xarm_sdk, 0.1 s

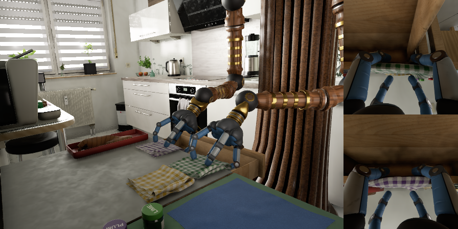R 653 -124 762, 77 0 -64, 45 71 54, 88, tips 0 -54 179, 54 0 179, 0 54 179, -54 0 178. L 653 102 761, 76 0 -65, -45 71 -54, 77, tips 0 50 177, 49 1 177, 0 -46 176, -45 0 176. Base. Camera 1173 630 1100, -58 -79 -22, -80 60 -5
right.set_servo_cartesian([652.7, -124.3, 761.8, 139.7, 32.9, 122.6])
right.set_gripper_position(384)
right.move_thumb(0.0, -54.3, 178.6)
right.move_index(53.6, -0.2, 178.6)
right.move_middle(0.2, 53.6, 178.5)
right.move_ring(-54.3, -0.2, 178.5)
left.set_servo_cartesian([653.3, 101.6, 760.7, -140.0, 32.7, -123.1])
left.set_gripper_position(335)
left.move_thumb(0.0, 50.4, 177.4)
left.move_index(49.4, 0.6, 177.2)
left.move_middle(-0.3, -46.3, 176.3)
left.move_ring(-45.5, 0.2, 176.4)
base.move(0.0, 0.0, 0.0)

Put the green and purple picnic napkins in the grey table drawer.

right.set_servo_cartesian([645.6, -124.1, 763.3, 139.8, 32.9, 122.6])
right.set_gripper_position(301)
right.move_thumb(0.0, -46.3, 176.6)
right.move_index(41.6, -0.2, 175.6)
right.move_middle(0.2, 41.6, 175.5)
right.move_ring(-42.3, -0.2, 175.5)
left.set_servo_cartesian([646.6, 101.8, 763.9, -139.9, 32.7, -123.0])
left.set_gripper_position(240)
left.move_thumb(0.0, 39.4, 175.4)
left.move_index(34.4, -0.4, 173.2)
left.move_middle(-0.3, -33.3, 173.3)
left.move_ring(-33.5, 0.2, 173.4)
base.move(-0.1, 0.0, 0.0)
